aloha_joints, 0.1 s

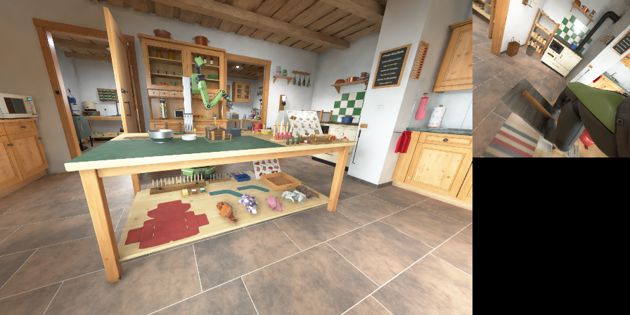R joints 8 -1 131 -102 1, 460 -128 1066, 1 0 -100, 100 -1 1, 0, tips 17 35 106, 19 55 108, 7 44 65, -10 43 57. Torso joints 847. Base. Camera -248 -2391 988, 33 90 -27, 94 -34 2
[0.144, -0.010, 2.292, -1.785, 0.010, 0.00, 0.017, 0.035, 0.106, 0.019, 0.055, 0.108, 0.007, 0.044, 0.065, -0.010, 0.043, 0.057, 0.847, 0.000, 0.000, 0.000]

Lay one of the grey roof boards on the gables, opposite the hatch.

[0.145, -0.010, 2.290, -1.785, 0.011, 0.00, 0.018, 0.039, 0.105, 0.020, 0.051, 0.105, 0.007, 0.044, 0.064, -0.010, 0.043, 0.057, 0.847, -0.052, 0.000, -0.006]
